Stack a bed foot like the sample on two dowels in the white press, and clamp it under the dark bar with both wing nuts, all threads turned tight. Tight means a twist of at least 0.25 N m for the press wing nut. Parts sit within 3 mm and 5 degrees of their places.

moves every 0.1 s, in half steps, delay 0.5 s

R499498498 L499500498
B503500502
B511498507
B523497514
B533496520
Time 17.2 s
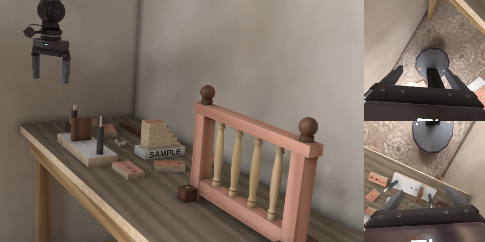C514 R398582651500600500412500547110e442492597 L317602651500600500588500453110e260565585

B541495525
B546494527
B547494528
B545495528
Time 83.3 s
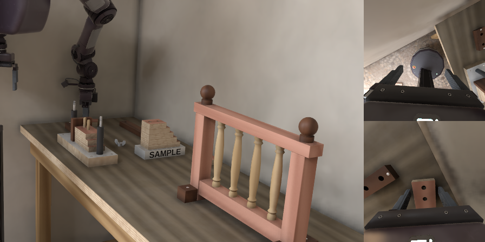C514 R409641753500600500488500599064e428524698 L339602698501600500600499501110e299565619

hold
hold
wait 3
R501500497
hold
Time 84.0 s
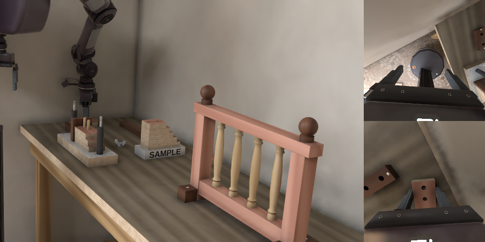C514 R409641753500600499488501599055e428524698 L339602698501600500600499501110e299565619

hold
R504474485
R508448470
R515432444e601454483
R517426419e618466464
R520422406
R522424397500500500500
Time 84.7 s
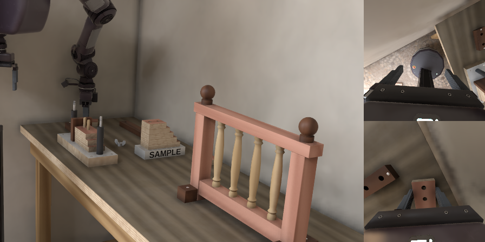C514 R409641752500600499488501599055e428524698 L339602698501600500600499501110e299565619

R522426392
R523426390
R522428388
R522430388
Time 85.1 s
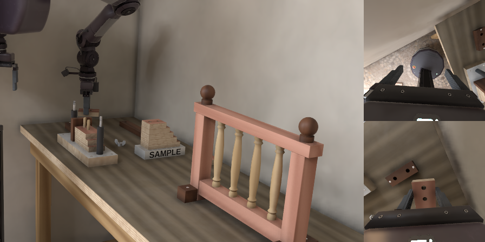C514 R412626739500600500488500599055e449515694 L339602698501600500600499501110e299565619

R523430390
R523432394e547460431
R516446413e533464444
R511460435e523478456
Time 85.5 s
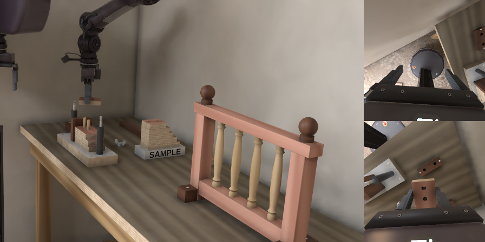C514 R416612719500600501488499599055e469505683 L339602698501600500600499501110e299565619

R505478464
R500492487 L498500501
hold
hold
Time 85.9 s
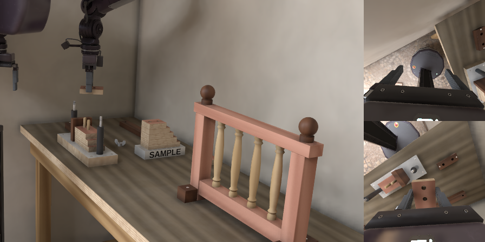C514 R422595693500600501488499599055e482496667 L339602697501600500600499501110e299565619

hold
hold
hold
hold
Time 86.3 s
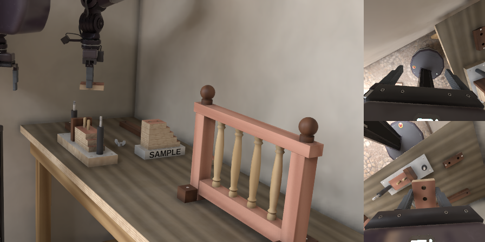C514 R423591686500600500488500599055e485494661 L339602698501600500600499501110e299565619

R497500499
hold
R496498497
hold
R497498499 B499500497
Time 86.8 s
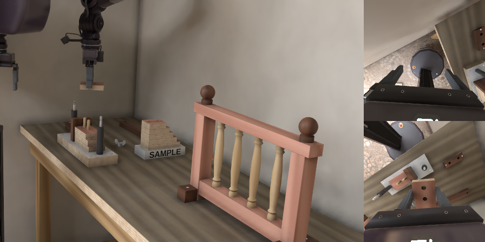C514 R423591686500600500488500599055e485493661 L339602698501600500600499501110e299565619

B494502484
B488505468
B485507457
B485506458
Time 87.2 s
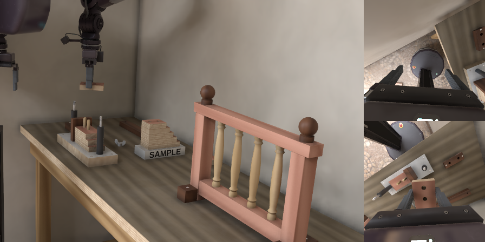C514 R423591686500600500488500599055e485494661 L339602698501600500600499501110e299565619

B489504470
hold
hold
hold
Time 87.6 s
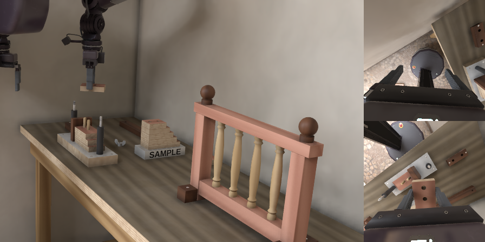C514 R425591680500600500495500600055e485494653 L342602696500600500600500494110e297565620

hold
hold
hold
hold
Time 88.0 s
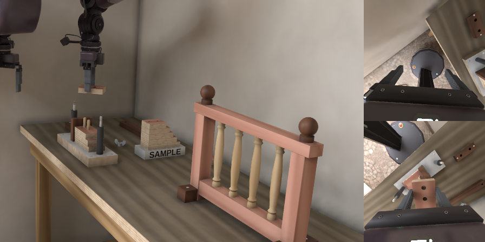C514 R426591670500600500502500600055e484494637 L345601693501600500599499487110e294565622

hold
hold
hold
R507508493500542500500
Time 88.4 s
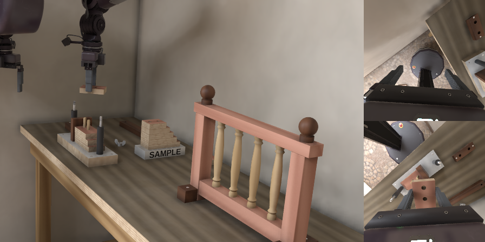C514 R426591672500600500502500600055e484494638 L345602694501600500599499487110e294565622

R520520487500584500500
R531530482500602500500
R537536480502604499500
R538538482502586499500e511516455
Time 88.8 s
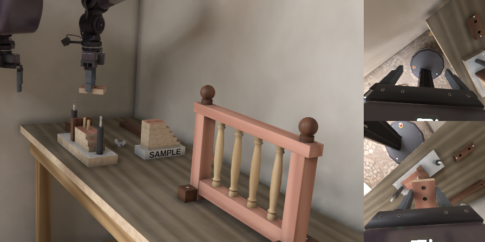C514 R426591671500600500502500600055e484494638 L345602694501600500599499487110e295565621

R536536481500558500500e505508461
R527528487500530500500e502508470
R517518489
R509508492
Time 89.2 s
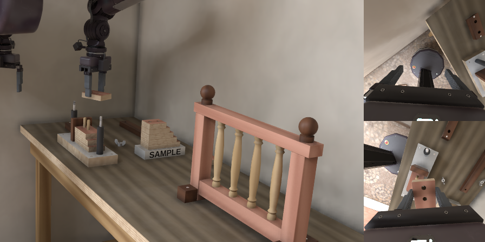C514 R431596669500600500559500580055e486497632 L345602694501600500599499487110e294565621

hold
hold
hold
hold
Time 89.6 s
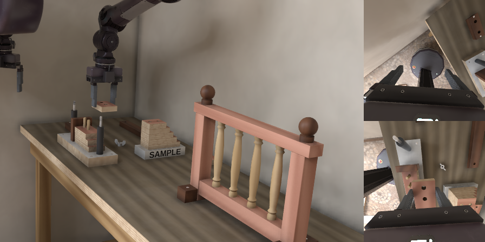C514 R439604665500600500585500553055e488500623 L345602694501600500599499487110e295565621

hold
R497498502
R495498503
hold
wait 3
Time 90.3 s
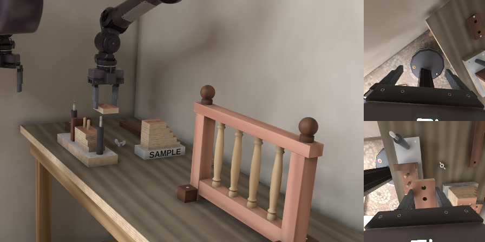C514 R440604665500600500585500553055e488501621 L345602694501600500599499487110e294565621

hold
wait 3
R473502491
R448508486
R440512485
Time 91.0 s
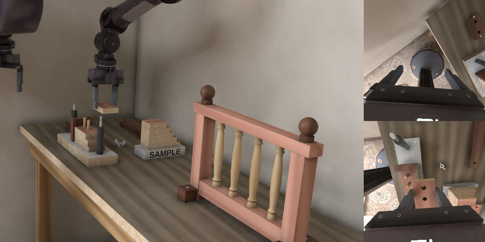C514 R439604665500600500585500553055e488501622 L345602694501600500599499487110e294565621

R442516485
R459520489
R478520493
R489518495500500500500
R496514498
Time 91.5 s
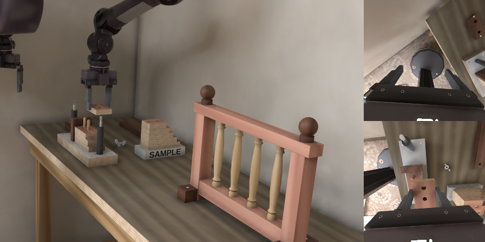C514 R433606664500600500585500553055e487502626 L345602694500600500599500487110e294565621

R499510498
R499510498
hold
R497500499
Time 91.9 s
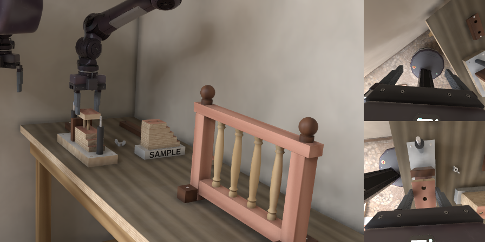C514 R425610662500600500585500553055e485506634 L345602694501600500599499487110e294565621

hold
hold
R499512498
R499526498
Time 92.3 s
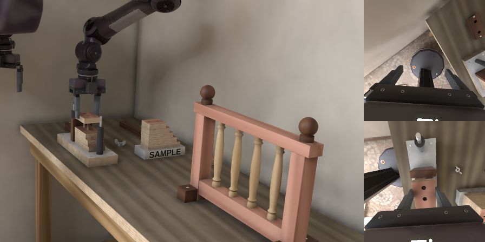C514 R425613662500600500585500553055e485507635 L345602694501600500599499487110e294565621

R499530498
R499524498
R499516498
R498508497500500500519
R499504498
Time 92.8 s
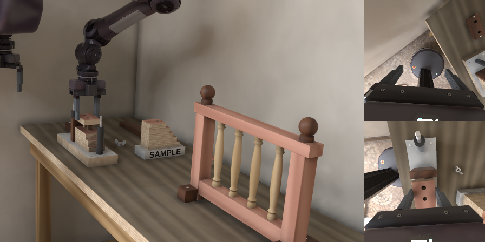C514 R425615662500600500585500553055e484508635 L345602694501600500599499487110e294565621

hold
hold
hold
R497498499
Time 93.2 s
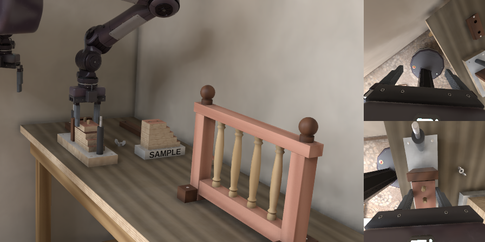C514 R425620662500600500585500553055e484511636 L345602694501600500599499487110e294565621

hold
hold
hold
R499468498e503478501
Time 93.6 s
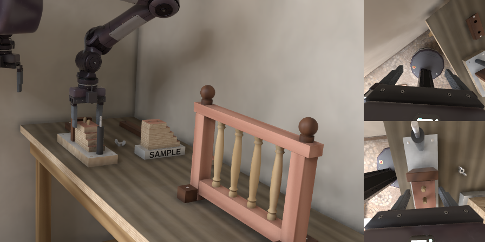C514 R426621662500600500585500553074e484511636 L345602694501600500599499487110e294565621

R499432498502502499503e506464491
R504400499e511450473
R514382500499502498506
R535380503499504498500
R558392505
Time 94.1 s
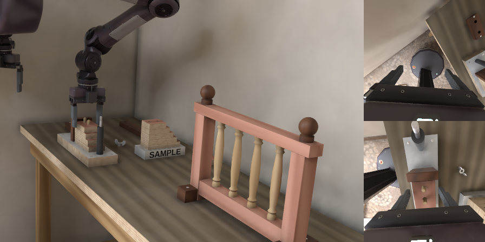C514 R425620662500600500585500553074e484511636 L345602694501600500599499487110e294565621

R588432510500504500500
R613478512500504500505
R623518513
R622542511499504498500
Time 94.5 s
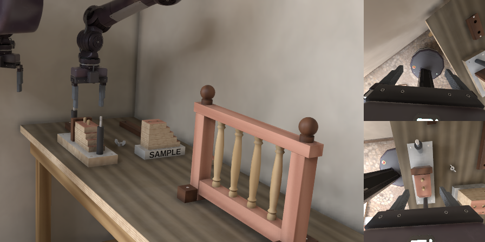C514 R427600662500600500585500552080e486501631 L345602694501600500599499487110e294565621

R619552506499504498500
R617554500500504500504
R616554491
R617554481502504499503
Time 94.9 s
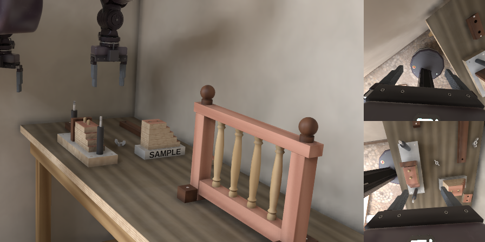C514 R446586664500600501587499550085e488496609 L345602694501600500599499487110e294565621

R617554474501504497500
R613552469501504497500
R610554464
R608556460500502500504
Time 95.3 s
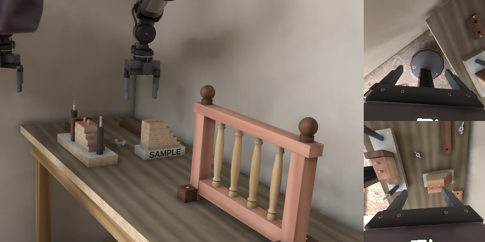C514 R473596666500600500588500547089e487499600 L345602694501600500599499487110e295565621

R603558461
R594560465501502497500
R567556475
R539546486
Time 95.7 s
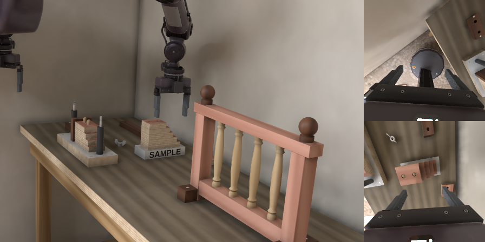C514 R499609661500600500589500545092e487501598 L345602694501600500599499487110e294565621

R514524493
R501506497
hold
hold
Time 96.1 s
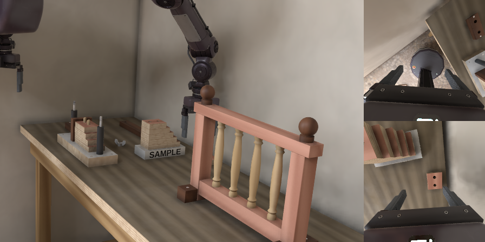C514 R522622652500600500590500544096e488504606 L345602694501600500599499487110e294565621

R497516502501500502500
R496534505
R496542505
R498540504500500500460
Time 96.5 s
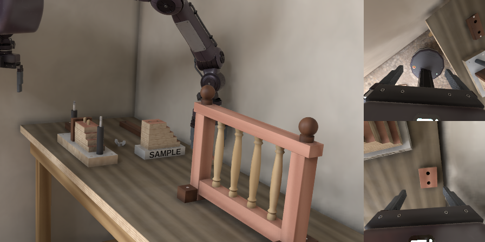C514 R528629650500600500590500544096e488508611 L345602694501600500599499487110e294564621

R497534499500500500460
R496526498502500499460
R496514498502500499460
R499502498499500498460
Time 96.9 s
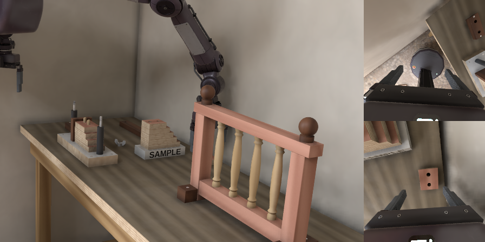C514 R527633651500600500590500544096e487510614 L345602694501600500599499487110e294565621

R499498498499500498460
R497496499500500500490
R497498499500500500490
R497498499500500500490
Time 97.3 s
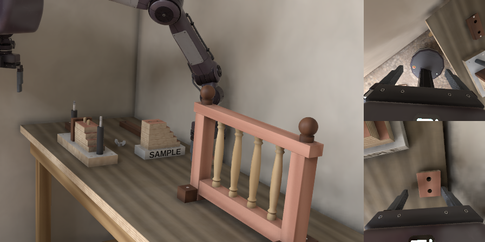C514 R527641651500600500590500544080e486515619 L345602694501600500599499487110e294565621

R496496498500500500490
hold
hold
hold
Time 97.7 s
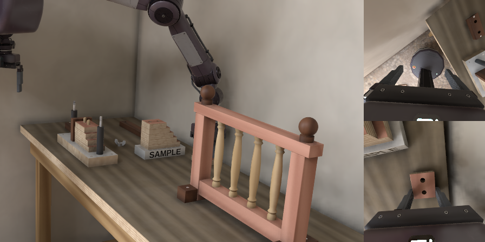C514 R527641651500600500590500544055e486516619 L345602694500600500599499487110e294565621

hold
hold
R499498498
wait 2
R497496499
hold
R496480501500498500500
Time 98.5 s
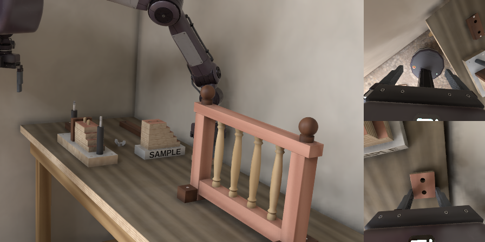C514 R527641651500600500590500544055e486516619 L345602694501600500599499487110e294565621

R491452504
R475426516
R451410535500498500500
R432408549
R420414560500496500500
R412422563
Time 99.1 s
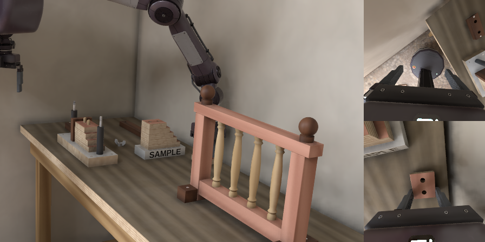C514 R527641651500600500590500544055e486515619 L345602694501600500599499487110e294565621

R409428562498496501500e503480508
R405430555
R401428546500498500500
R395426530500496500500
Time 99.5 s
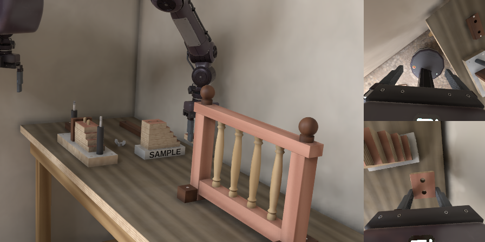C514 R518622658500600500589500545055e488505609 L345602693500600500599500487110e294564621

R392424514
R391426497498496501500
R392428485
R390434474501496502500
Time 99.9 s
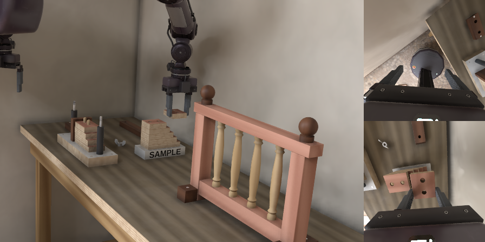C514 R499606672500600500588500548055e488500608 L345602694500600500599499487110e295565621

R387444462
R392476459498498501500e502488513
R398524462498498501500
R419566472498498501500
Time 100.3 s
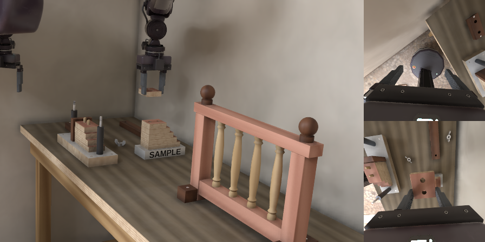C514 R475590676501600500586499550055e488498608 L345602694501600500599499487110e294565621

R449598481499498503500
R475602490
R488582493
R495548496
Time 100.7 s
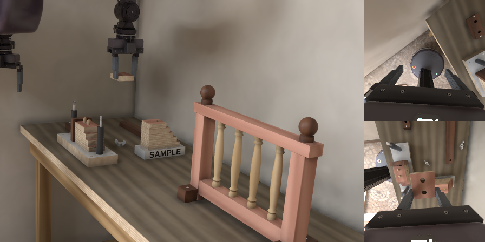C514 R452579669501600501585499552055e488496608 L345602693500600500599500487110e294565621

R498518497
hold
hold
hold
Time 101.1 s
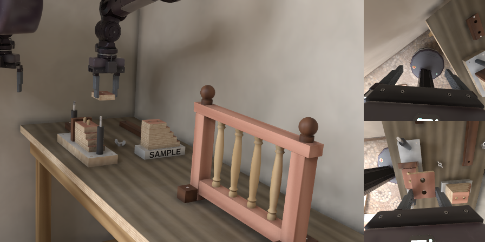C514 R440598665500600500585500553055e488501617 L345602694501600500599499487110e295565622

hold
hold
R497500499
hold
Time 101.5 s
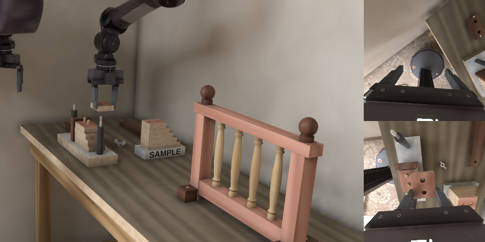C514 R440604664500600500585500553055e488503618 L345602694501600500599499487110e294565621

R497498499
hold
hold
hold
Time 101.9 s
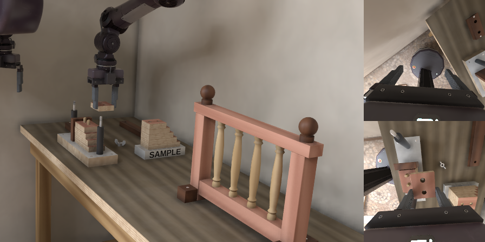C514 R440604664500600500585500553055e488503618 L345602694500600500599499487110e295565621

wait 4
R477504487e498498518
R455510475499500498500e496506531 Le501500502
R450514471e498514533
R453516471500502500500
R467520479
R482520490
